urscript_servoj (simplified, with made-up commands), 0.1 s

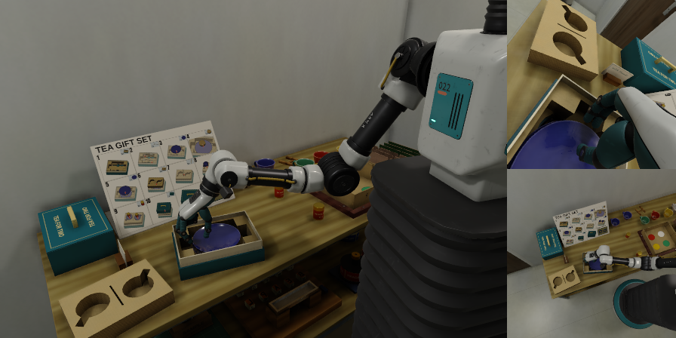R joints 22 11 81 13 -69 -5, 552 -305 71, -6 0 -100, 100 5 -6, 31, tips 15 24 125, 24 70 125, 6 70 125, -10 40 66, -21 39 59. Torso joints 437. Base. Camera 578 535 673, -20 -88 -43, -97 24 -3
servoj([0.3803, 0.1949, 1.4074, 0.2351, -1.2008, -0.0856])
rq_move(173)
set_thumb([0.015, 0.024, 0.125])
set_index([0.024, 0.070, 0.125])
set_middle([0.006, 0.070, 0.125])
set_ring([-0.010, 0.040, 0.066])
set_little([-0.021, 0.039, 0.059])
set_torso([0.437])
set_base([0.000, 0.000, 0.0000])

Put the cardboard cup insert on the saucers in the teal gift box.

servoj([0.3827, 0.1959, 1.4101, 0.2359, -1.2077, -0.0851])
rq_move(172)
set_index([0.023, 0.070, 0.126])
set_middle([0.006, 0.070, 0.126])
set_ring([-0.010, 0.040, 0.067])
set_base([0.000, 0.000, -0.0002])
